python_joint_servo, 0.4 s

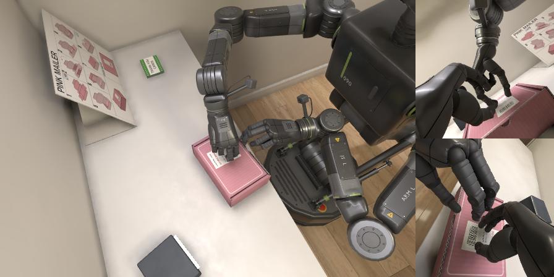R joints 94 29 -76 90 99 -69 -24, 522 -23 89, 0 -3 -100, 14 99 -3, 27, tips 15 29 124, 25 71 127, 6 72 127, -10 40 66, -22 39 60. L joints 68 26 -84 137 -25 -94 76, 462 -2 119, 75 -17 -63, -62 14 -77, 29, tips 15 -25 124, 24 -69 126, 6 -69 125, -10 -40 66, -21 -39 60. Torso joints 184. Base. Camera 695 302 781, -16 -48 -86, -92 40 -5
right.servo_j([1.638, 0.512, -1.326, 1.566, 1.722, -1.198, -0.419])
right.gripper.move(0.027)
right.move_thumb(0.015, 0.029, 0.124)
right.move_index(0.025, 0.071, 0.127)
right.move_middle(0.006, 0.072, 0.127)
right.move_ring(-0.010, 0.040, 0.066)
right.move_little(-0.022, 0.039, 0.060)
left.servo_j([1.186, 0.457, -1.474, 2.390, -0.430, -1.638, 1.323])
left.gripper.move(0.029)
left.move_thumb(0.015, -0.025, 0.124)
left.move_index(0.024, -0.069, 0.126)
left.move_middle(0.006, -0.069, 0.125)
left.move_ring(-0.010, -0.040, 0.066)
left.move_little(-0.021, -0.039, 0.060)
torso.move(0.184)
base.move(0.000, 0.000, 0.000)

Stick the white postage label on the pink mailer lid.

right.servo_j([1.610, 0.541, -1.341, 1.629, 1.694, -1.165, -0.380])
right.gripper.move(0.021)
right.move_index(0.024, 0.065, 0.125)
right.move_middle(0.006, 0.065, 0.125)
right.move_little(-0.021, 0.039, 0.060)
left.servo_j([1.331, 0.690, -1.184, 2.515, 0.255, -1.590, 1.244])
left.gripper.move(0.031)
left.move_thumb(0.015, -0.024, 0.124)
left.move_index(0.024, -0.070, 0.126)
left.move_middle(0.006, -0.070, 0.125)
